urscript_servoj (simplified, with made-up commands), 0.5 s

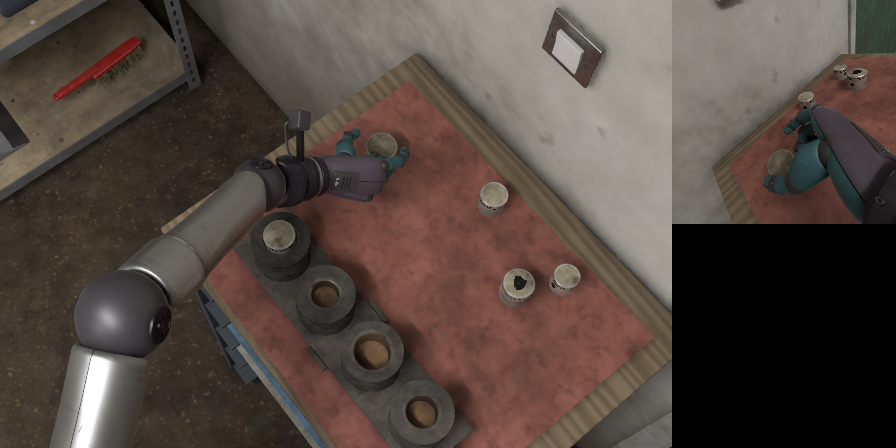R joints -45 73 -12 54 100 -35 4, 749 400 94, 68 47 -56, 57 -82 0, 45, tips 15 6 124, 15 88 126, 6 43 74, -10 40 66, -21 39 60. Torso joints 750. Camera 344 -130 1329, 21 34 -92, 84 -54 -1
servoj([-0.7852, 1.2782, -0.2136, 0.9505, 1.7378, -0.6187, 0.0785])
rq_move(136)
set_thumb([0.015, 0.006, 0.124])
set_index([0.015, 0.088, 0.126])
set_middle([0.006, 0.043, 0.074])
set_ring([-0.010, 0.040, 0.066])
set_little([-0.021, 0.039, 0.060])
set_torso([0.750])

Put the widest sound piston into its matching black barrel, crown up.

servoj([-0.7757, 1.3317, -0.2019, 0.8867, 1.7439, -0.6284, 0.0658])
set_thumb([0.015, 0.005, 0.124])
set_little([-0.021, 0.039, 0.059])
